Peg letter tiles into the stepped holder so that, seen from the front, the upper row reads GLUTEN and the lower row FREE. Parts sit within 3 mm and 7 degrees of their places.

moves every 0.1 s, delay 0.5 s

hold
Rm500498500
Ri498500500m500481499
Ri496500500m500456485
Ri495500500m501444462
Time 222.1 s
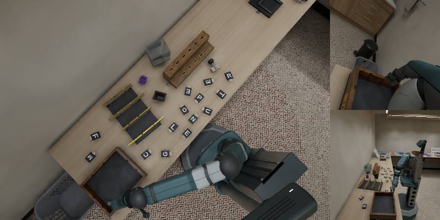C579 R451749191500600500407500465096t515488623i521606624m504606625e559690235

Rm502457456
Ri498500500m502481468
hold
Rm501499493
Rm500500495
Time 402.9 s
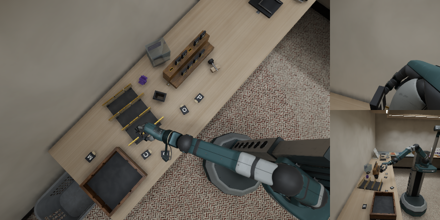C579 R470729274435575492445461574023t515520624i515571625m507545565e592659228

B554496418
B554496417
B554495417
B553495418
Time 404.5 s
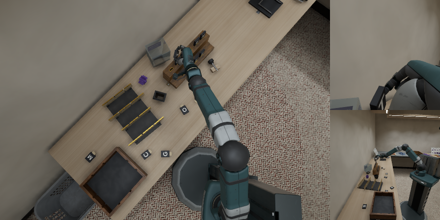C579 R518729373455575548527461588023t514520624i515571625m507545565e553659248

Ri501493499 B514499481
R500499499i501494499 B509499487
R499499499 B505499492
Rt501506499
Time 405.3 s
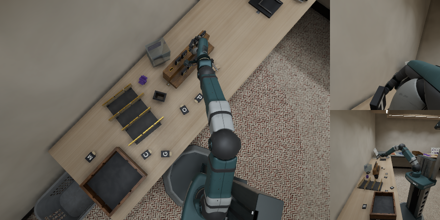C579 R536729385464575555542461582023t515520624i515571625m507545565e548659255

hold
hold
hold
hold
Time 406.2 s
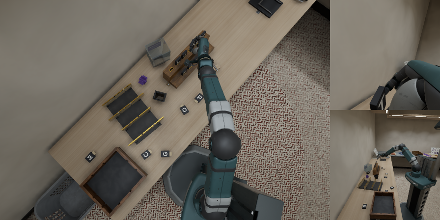C579 R536729385464575555543461581023t515520624i515571625m507545565e548659255

R512547522489510516500t500507499i501493499
R509544521491509513500t500509499i501492499m500500499
R504537518493507510500t500510498i501490498
R499526513496504506500t500511498i501489498
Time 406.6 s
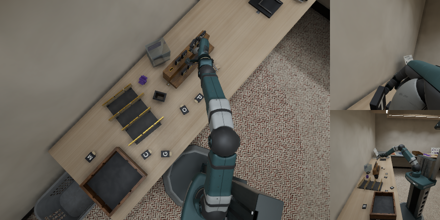C579 R538737388460575553550470581023t515520624i515571625m507545565e549666261

R497517510498501502500t501511498m500500499
R496510507t501509498i502490498
R497506504t500505499i501494499
Ri501495499m500500501
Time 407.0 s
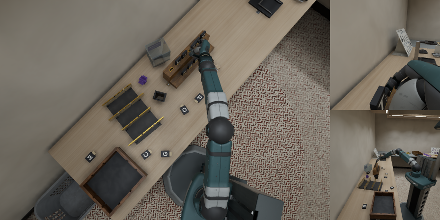C579 R541756397451573548565494576022t515521624i515571626m507545564e550684271

Rm500499502
hold
Ri501494499
Rt501507499
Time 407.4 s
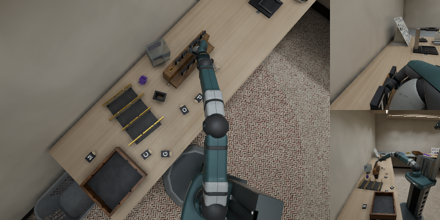C579 R539763401449573546566499575022t515521624i515571626m507545563e550692273

R499500499i501493499
R499501499500500501500
R499502500500501501500m500501500
R499504500500501501500
R500505500500501501500
R500507500
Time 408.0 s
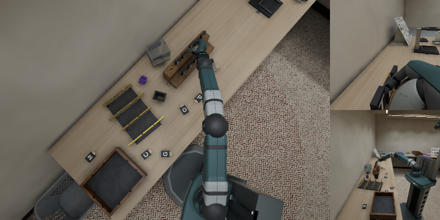C579 R539764401449573546566499575022t514520624i515571626m507544565e550692273

R500508500
R500509500
R500507500
R500505500
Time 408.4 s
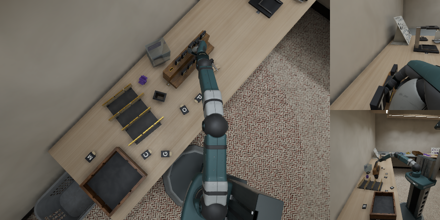C579 R539765401448572547567500574022t514520624i515571626m507545565e550693274

hold
hold
hold
Rt500503500i500497500
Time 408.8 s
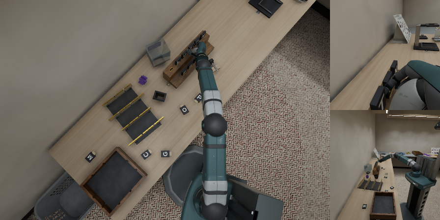C579 R539769401448572547567500574023t514520624i515571626m507545565e550695274

R499500499t500499500i500499500
R499500499500500500500t500498500i500502500
Rt500496500i500504500
R499499499t500495500i500505500
R500498499
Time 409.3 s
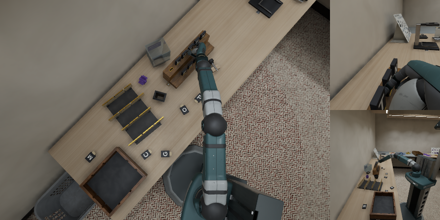C579 R539769401448572547567500574023t515520624i515571626m507545565e550695274

R503495497
R506492493500501500500
R509488487
R512487480500502500500t500495500i500506500m500499502
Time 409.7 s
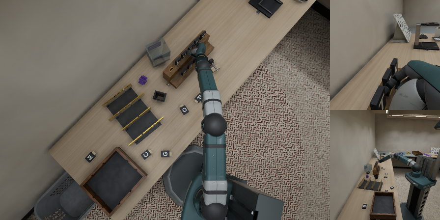C579 R539769401448572547567500574028t514517624i515575626m507545565e549695274

R513491470500502501500i500507499m500499505
R513497461501503501500t501496500m500500506
R511503452501503501500t501498500i500503500m500500506
R510507446501503501500
